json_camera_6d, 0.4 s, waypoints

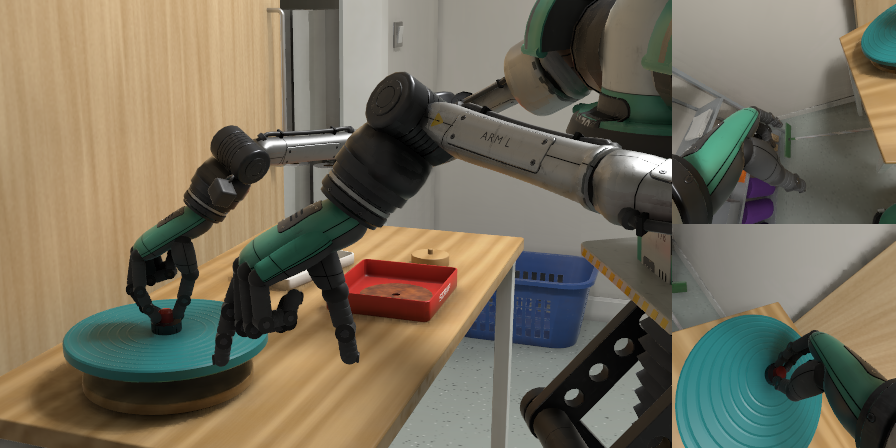R -218 110 1183, 3 97 25, -100 4 -6, 12, tips 16 33 124, 24 60 126, 7 60 125, -10 40 60, -21 39 54. L -43 106 771, 0 97 25, 100 -1 5, 64, tips 16 7 124, 16 -100 125, 6 -44 74, -10 -40 66, -21 -39 60. Base. Camera 1292, -1 -97 -25
{"right": {"position": [-0.218, 0.110, 1.183], "rotation": [0.069, 0.246, -0.967, -0.997, 0.044, -0.059], "gripper": 0.012, "thumb": [0.016, 0.033, 0.124], "index": [0.024, 0.060, 0.126], "middle": [0.007, 0.060, 0.125], "ring": [-0.010, 0.040, 0.060], "little": [-0.021, 0.039, 0.054]}, "left": {"position": [-0.043, 0.106, 0.771], "rotation": [-0.049, -0.245, 0.968, 0.999, -0.012, 0.048], "gripper": 0.064, "thumb": [0.016, 0.007, 0.124], "index": [0.016, -0.100, 0.125], "middle": [0.006, -0.044, 0.074], "ring": [-0.010, -0.040, 0.066], "little": [-0.021, -0.039, 0.060]}, "base": [0.000, 0.000, 0.000]}

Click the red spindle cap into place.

{"right": {"position": [-0.218, 0.107, 1.182], "rotation": [0.069, 0.245, -0.967, -0.997, 0.041, -0.060], "gripper": 0.012, "thumb": [0.016, 0.032, 0.124], "index": [0.024, 0.061, 0.126], "middle": [0.007, 0.061, 0.125], "ring": [-0.010, 0.040, 0.059], "little": [-0.021, 0.039, 0.054]}, "left": {"position": [-0.042, 0.105, 0.771], "rotation": [-0.050, -0.250, 0.967, 0.999, -0.010, 0.049], "gripper": 0.065, "thumb": [0.015, 0.007, 0.124], "index": [0.015, -0.100, 0.125], "middle": [0.006, -0.044, 0.074], "ring": [-0.010, -0.040, 0.066], "little": [-0.021, -0.039, 0.060]}, "base": [0.000, 0.000, 0.000]}
